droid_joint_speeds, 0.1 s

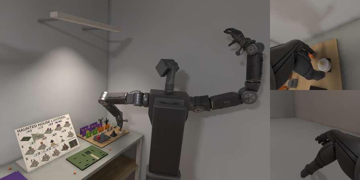R joints 38 109 59 85 128 -60 -17, 129 -360 960, 96 28 -6, -8 45 89, 81, tips 13 -10 103, 18 89 104, 3 90 105, -11 90 102, -24 88 86. L joints 72 74 -119 99 19 -25 83, 450 407 60, -2 0 -100, -100 -7 2, 32, tips 12 -9 104, 13 -70 105, 5 -37 62, -8 -34 55, -18 -33 50. Torso joints 854. Base. Camera -1123 108 818, 97 11 -21, 12 -99 6

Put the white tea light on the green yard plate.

[0.00, 0.00, 0.00, 0.00, 0.00, 0.00, 0.00, 0.00, 0.000, 0.000, 0.000, 0.000, 0.000, 0.000, 0.000, 0.000, 0.000, 0.000, 0.000, 0.000, 0.000, 0.000, 0.000, -0.11, 0.02, 0.13, 0.00, 0.03, -0.01, -0.07, 0.59, 0.000, 0.000, 0.000, 0.000, 0.000, 0.000, 0.000, 0.000, 0.000, 0.000, 0.000, 0.000, 0.000, 0.000, 0.000, 0.001, 0.000, 0.000, 0.00]
